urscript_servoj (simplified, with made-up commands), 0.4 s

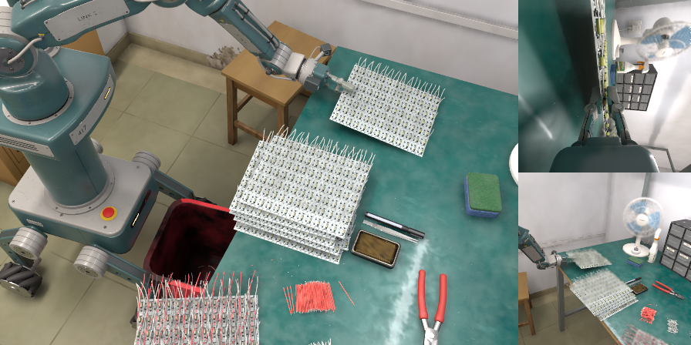R joints -31 70 76 49 -55 66, 717 280 38, 98 -13 -17, 17 -4 99, 6. Base. Camera 798 -645 975, -19 54 -82, 95 30 -3
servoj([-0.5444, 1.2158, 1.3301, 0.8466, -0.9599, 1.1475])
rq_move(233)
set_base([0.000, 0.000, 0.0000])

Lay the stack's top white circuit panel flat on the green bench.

servoj([-0.5331, 1.1690, 1.3320, 0.9575, -0.7900, 1.0488])
rq_move(130)
set_base([0.000, 0.000, -0.0001])
